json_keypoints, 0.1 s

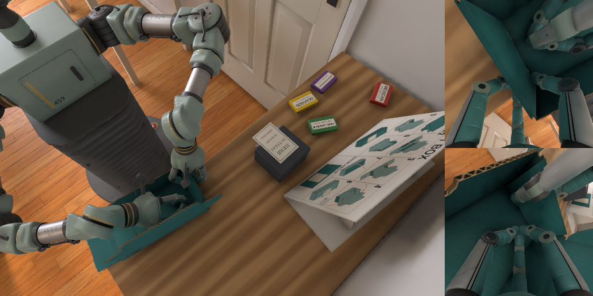R 589 51 18, 17 72 -67, 90 17 41, 0, tips 0 -6 146, 7 5 148, -6 5 148. L 549 123 22, 12 -18 -98, -16 -97 16, 22, tips 0 30 145, 10 -9 142, -10 -9 142. Base. Camera 854 57 804, -37 23 -90, 65 76 -7
{"right": {"points": [569.0, -36.1, 98.7, 580.3, 49.2, 14.4, 598.3, 52.5, 22.5], "thumb": [0.0, -5.6, 146.5], "index": [7.3, 4.8, 147.9], "middle": [-6.4, 5.3, 147.8]}, "left": {"points": [534.1, 144.6, 139.4, 545.6, 102.8, 25.6, 552.4, 143.4, 19.0], "thumb": [0.0, 29.8, 145.5], "index": [10.0, -8.8, 141.8], "middle": [-10.0, -9.1, 141.9]}, "base": [0.0, 0.0, 0.000]}

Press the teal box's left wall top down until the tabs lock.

{"right": {"points": [568.7, -29.6, 98.6, 568.5, 57.3, 12.9, 609.4, 63.7, 31.1], "thumb": [0.0, 18.4, 129.5], "index": [-23.7, -14.2, 118.9], "middle": [24.6, -14.7, 118.8]}, "left": {"points": [534.0, 145.3, 139.0, 545.6, 103.6, 25.2, 552.3, 144.0, 18.6], "thumb": [0.0, 28.6, 145.8], "index": [9.6, -8.8, 141.1], "middle": [-9.6, -9.0, 141.2]}, "base": [0.1, -0.1, 0.000]}
